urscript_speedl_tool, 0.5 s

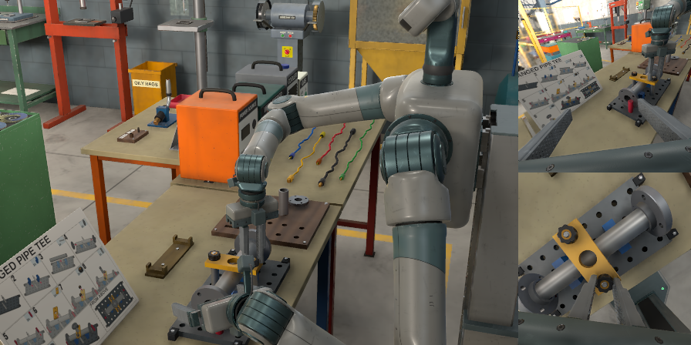R -27 871 1496, -1 100 0, 89 0 46, 31. L -106 725 1090, -42 41 81, 89 0 46, 128. Base. Camera 986, 0 38 92, 100 1 0

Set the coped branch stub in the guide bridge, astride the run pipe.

speedl(in_tool([0.000, 0.001, -0.004, 0.01, -0.01, 0.01]), a=5) # right
rq_move(169) # right
speedl(in_tool([0.000, 0.000, 0.000, 0.00, 0.00, 0.00]), a=5) # left
rq_move(0) # left
set_base([0.000, 0.000, 0.000])
